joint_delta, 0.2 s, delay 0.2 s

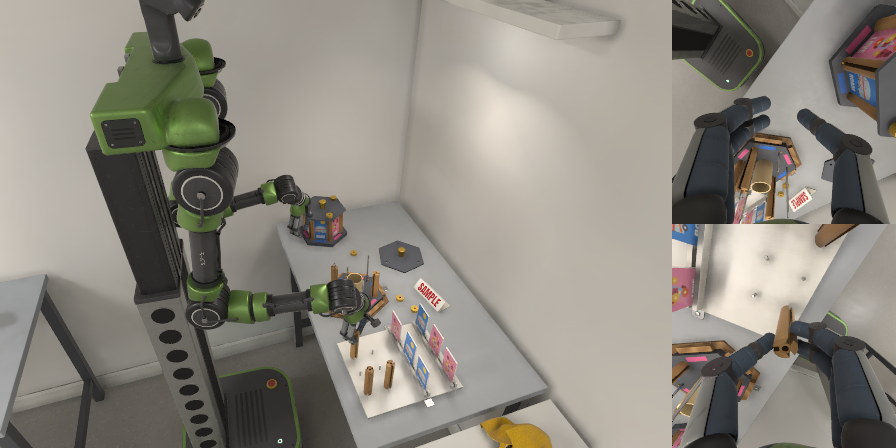R joints 10 -15 112 29 -69 131, 419 -230 974, 0 0 -100, -81 -58 0, 14, tips 0 -16 144, 12 15 146, -12 16 146. L joints 0 -26 127 -27 -70 -137, 345 267 1014, 0 0 -100, 76 65 0, 29, tips 0 24 145, 12 -23 147, -12 -23 147. Torso joints 822. Base. Camera 151 -1021 2020, 20 77 -60, 97 -24 1

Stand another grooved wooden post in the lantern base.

R380541558491408538486t500518491i500484494m500485494 Lt500499500i500500500m500500500
